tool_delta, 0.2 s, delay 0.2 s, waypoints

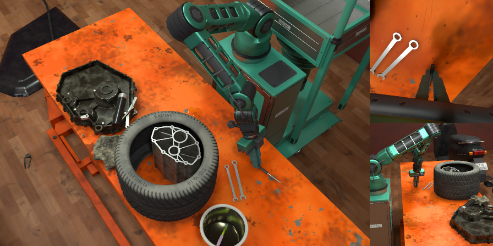R 304 1376 791, 26 94 -23, 67 0 74, 10. Camera 1395, 0 81 59, 100 -1 0

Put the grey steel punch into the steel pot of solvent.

R490496473500500500490
